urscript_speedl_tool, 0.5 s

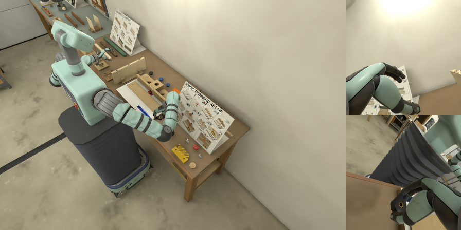R -92 1093 812, 1 100 0, -100 1 -6, 30, tips 13 16 104, 20 59 105, 6 59 105. L -523 1010 1404, 70 61 36, -28 71 -65, 60, tips 12 -3 104, 18 -76 105, 4 -76 105. Base. Camera 1182, 0 80 61, 100 0 0

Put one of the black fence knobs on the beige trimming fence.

speedl(in_tool([-0.045, -0.037, -0.157, 0.00, 0.00, 0.71]), a=5) # right
rq_move(207) # right
set_thumb([0.002, 0.002, -0.002]) # right
set_index([0.000, 0.000, 0.000]) # right
set_middle([0.000, 0.000, 0.000]) # right
speedl(in_tool([0.000, 0.000, 0.000, 0.00, 0.00, 0.00]), a=5) # left
rq_move(63) # left
set_thumb([0.000, 0.000, 0.000]) # left
set_index([0.000, 0.000, 0.000]) # left
set_middle([0.000, 0.000, 0.000]) # left
set_base([0.000, 0.000, 0.000])
